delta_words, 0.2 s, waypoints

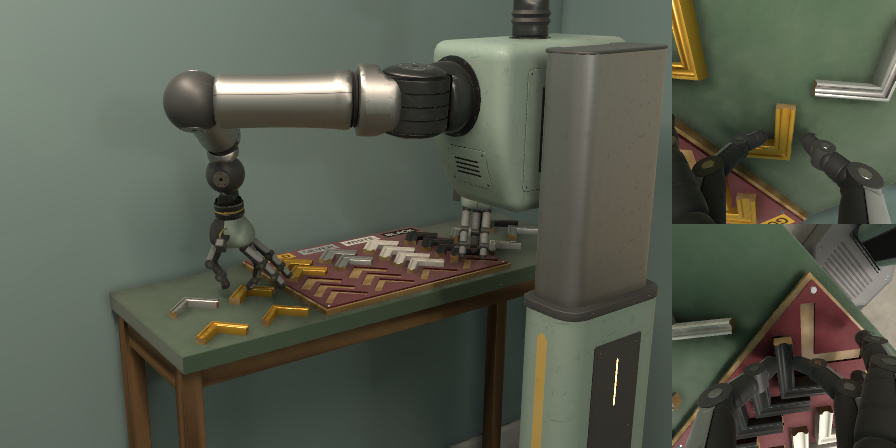R 316 595 1876, -6 100 -8, -21 -9 -97, 12, tips 0 -15 144, 23 78 145, 0 15 146, -23 79 145. L -209 596 1644, 5 100 8, -98 3 21, 35, tips 0 27 145, 23 -103 129, 0 -25 147, -23 -102 129. Base. Camera 636, 0 28 96, 100 1 0

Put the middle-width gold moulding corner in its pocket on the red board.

R left 1 down 7 away 1 tipaway 1 close 11t500518491i500500500m500471484r500500500 L right 1 down 14 open 1t500501501i500500500m500500500r500500500 B500500500
